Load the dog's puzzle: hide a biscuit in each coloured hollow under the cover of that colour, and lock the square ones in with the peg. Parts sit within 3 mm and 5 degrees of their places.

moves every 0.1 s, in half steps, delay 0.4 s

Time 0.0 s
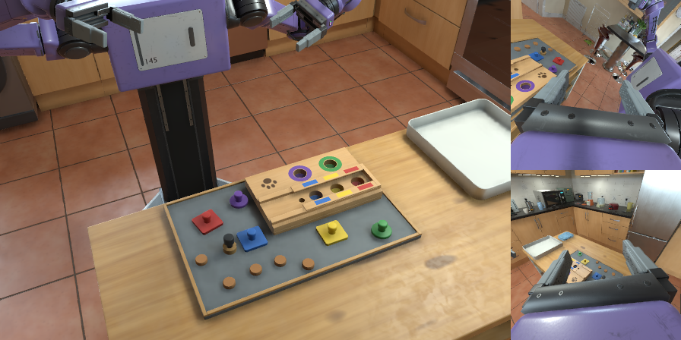C542 R432600464585515450453481414094e310624509 L513640533421524443438469572094e531678626

hold
B500500494
B500500479
R498500499 B500500459
B500500444
R494500500 L496500499 B500500440
B500500447
B500500463
L502500500
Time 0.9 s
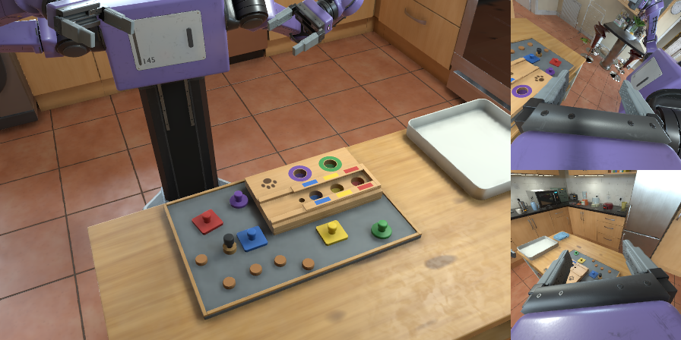C542 R424600464582515444447481417094e306624515 L510640527418524448443469576094e533678621

R506500499 L504500501
hold
hold
hold
hold
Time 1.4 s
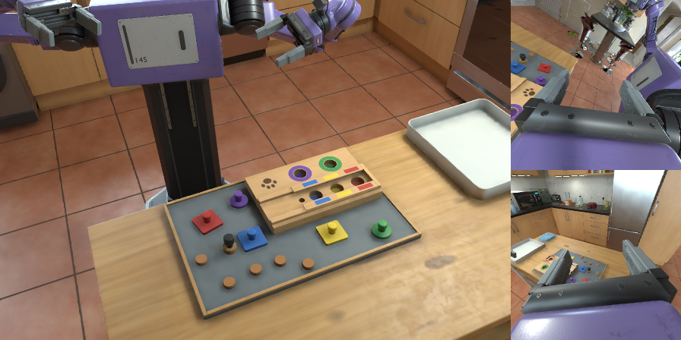C542 R408600465573515434436482425094e298625534 L502640516411524460454469583094e539678604

L491502484500500500460
L484504464500500498460
L469510429501498496467
L457514400504494491500
L448522378507490485500
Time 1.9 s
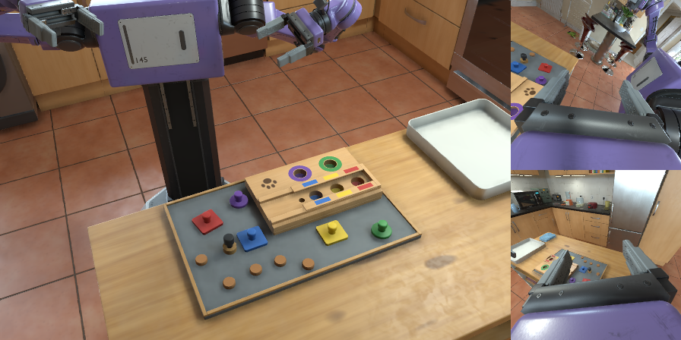C542 R409601465574515434437482425094e298624533 L502640517412524460454469583089e538678604

L444526365509486479500
L441530360510484476500
L441534360510482472500
L441536360512480472500
L443540360513480470500
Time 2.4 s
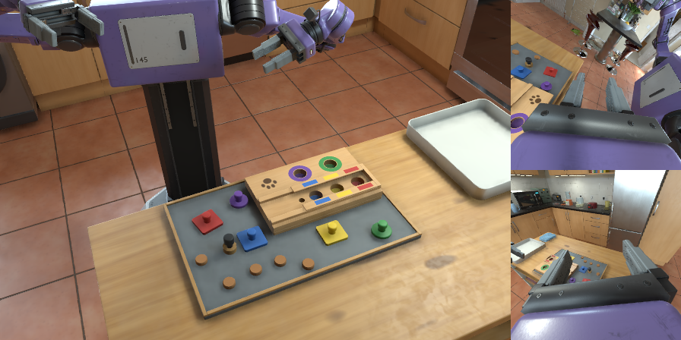C542 R409601465574515434437481425094e298624533 L495642501414529458450469581040e547672597

L443542360513480470500
L445546361511480470500
L445550363510480472500
L445554363510482472500e438360349
L446558365510482472500e420386347
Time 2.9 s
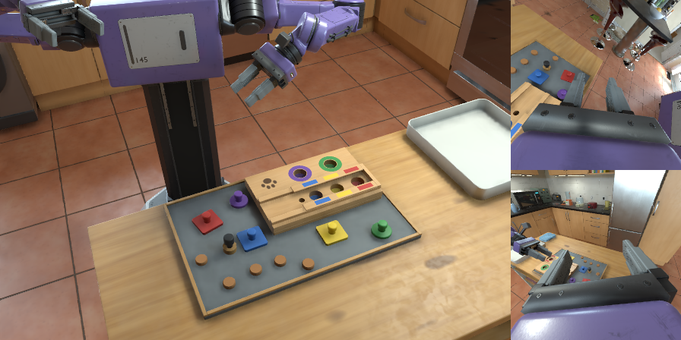C542 R410601465574515434437481425094e298624533 L484649474426548453437473573040e561646575

L446562367510482472500
L447570371511482470500
L448576376511482470500
L451584380511482470500
L454594387512482472500
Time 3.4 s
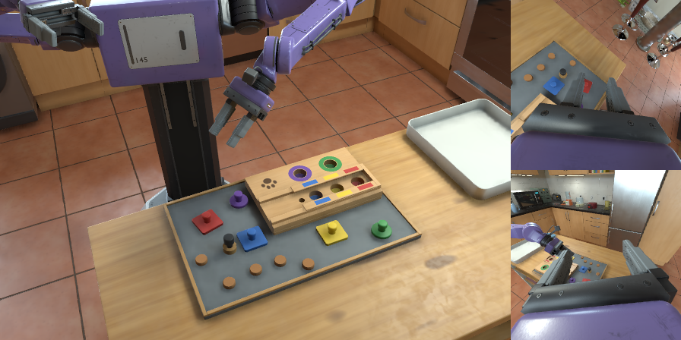C542 R409601465574515434437481425094e298624533 L474659448443565450424481562040e554615547

L460606397510482474500
L463618410510484476500
L469626427506486481500
L476628443505490487500
L486612464502494492500
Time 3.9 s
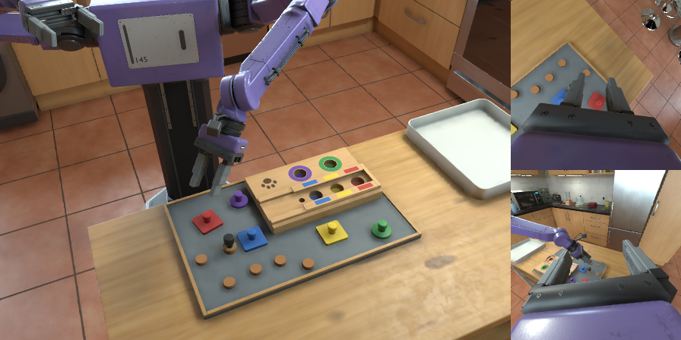C542 R409601465574515434437482425094e298624533 L465675424463579451415492552040e532605520

L492590480e462546469
L497560493
L498538498
L500520500
hold
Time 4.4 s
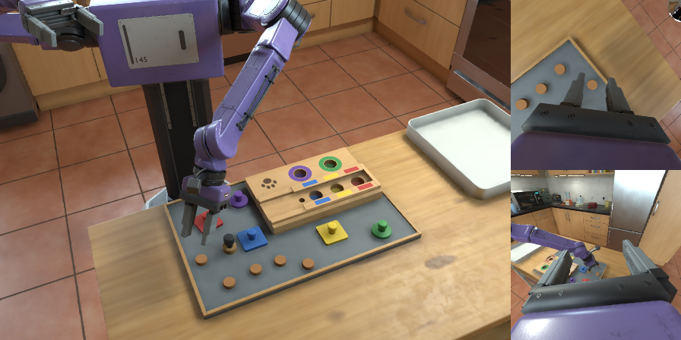C542 R409601465574515434437482425094e298624533 L460698412475584453411499546040e513615504

hold
hold
hold
hold
hold
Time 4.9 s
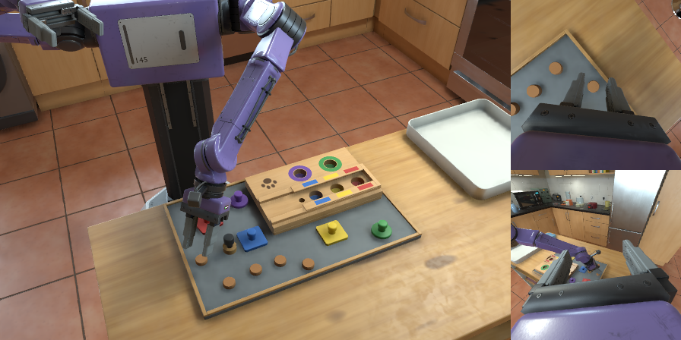C542 R409601465574515434437482425094e298624533 L459705411475584452411500545040e510619502

L500516500
L500530500
L500544500
L500546500
L500538500
L500528500
L500514500
hold
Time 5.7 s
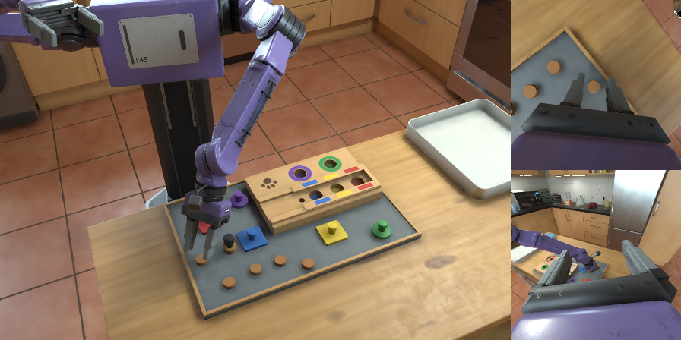C542 R409601465574515434437482425094e298624533 L460708411476584452411500545040e510621501

hold
L500502502500500500484
hold
L500500500
hold
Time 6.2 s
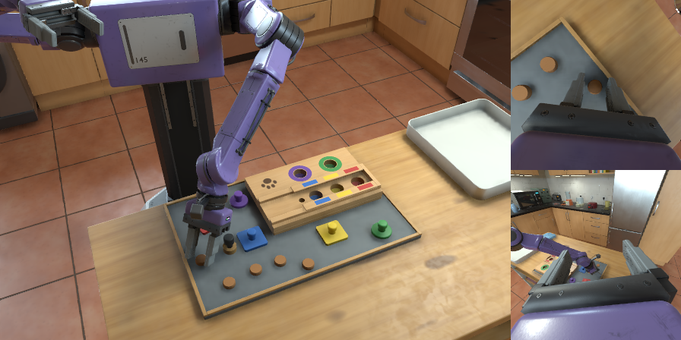C542 R409601465574515434437482425094e298624533 L460713411476584452411500545040e509624500

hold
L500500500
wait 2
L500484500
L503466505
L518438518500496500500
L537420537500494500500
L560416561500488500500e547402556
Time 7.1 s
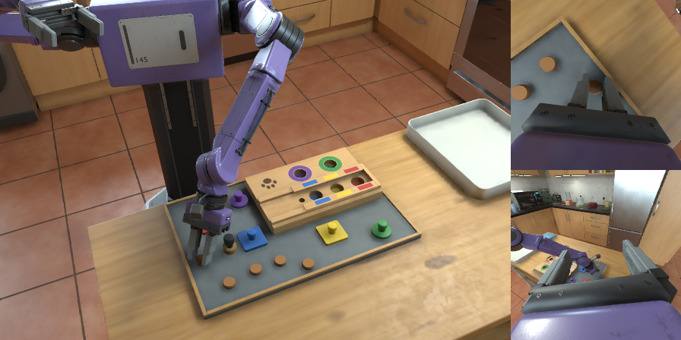C542 R409601465574515434437482425094e298624533 L459714411476584452411500545027e509624500

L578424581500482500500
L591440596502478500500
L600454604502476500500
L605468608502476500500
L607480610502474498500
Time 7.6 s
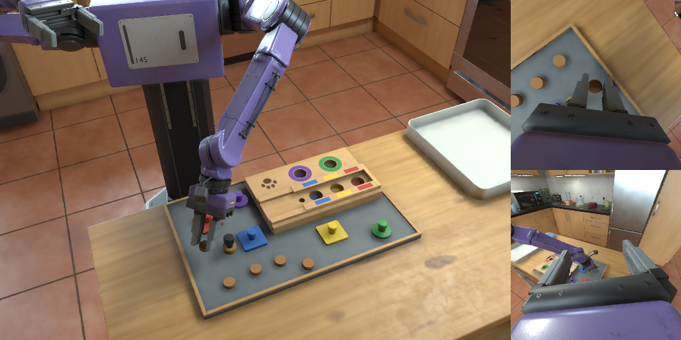C542 R409601465574515434437482425094e298624533 L464703415477584451410500543027e514615504

L606488612502474498500e521426589
L606494612502474498500e515432587
L608500612500474500500e521446589
L610506613500474500500
L610512613500476500500
